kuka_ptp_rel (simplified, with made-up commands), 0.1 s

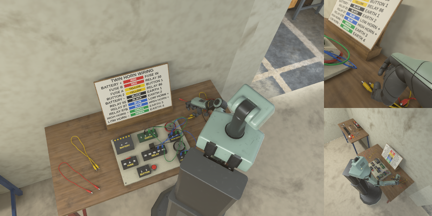R joints -18 11 91 44 -83 -48, 491 310 28, -19 22 -96, 32 94 15, 12, tips 22 35 129, 24 78 130, 8 53 89, -13 48 80. Torso joints 690. Base. Camera -502 11 1574, 49 26 -83, 51 -86 3

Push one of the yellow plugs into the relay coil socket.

PTP_REL {A1 -1.15, A2 -0.92, A3 1.03, A4 -0.90, A5 1.68, A6 2.38}
GRIP(7.2)
